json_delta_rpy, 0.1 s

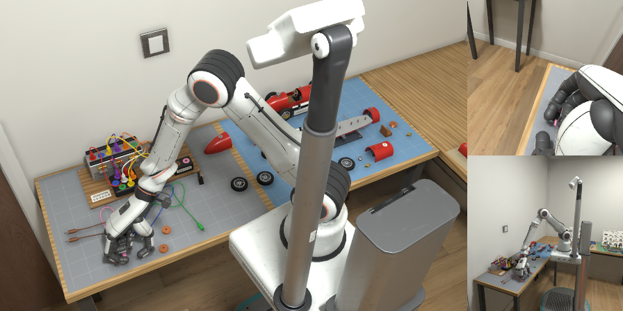R 353 401 10, -37 7 -93, 19 98 0, 9, tips 24 45 155, 25 89 156, 9 62 105, -14 57 94, -30 55 84. Base. Camera -463 567 1269, 58 -36 -73, -54 -84 -1

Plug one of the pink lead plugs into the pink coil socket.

{"arm": {"position": {"x": 3.3, "y": -0.5, "z": 0.0}}}
